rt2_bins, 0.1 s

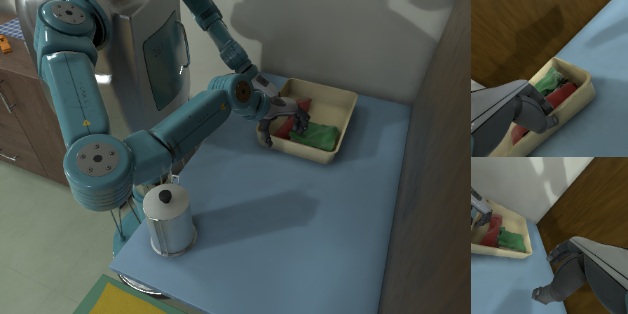R 458 -117 1023, 16 13 -98, 74 64 21, 62, tips 14 8 125, 21 85 126, 4 85 126. L 376 174 849, 14 -2 -99, -98 16 -14, 0, tips 14 -38 124, 19 -50 125, 4 -51 125. Base. Camera 519 -775 1582, -19 69 -70, 97 26 0

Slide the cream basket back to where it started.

0 128 128 128 128 128 128 90 128 128 128 128 128 128 128 128 128 133 130 128 128 128 128 255 128 128 128 128 128 128 128 128 128 128 128 128
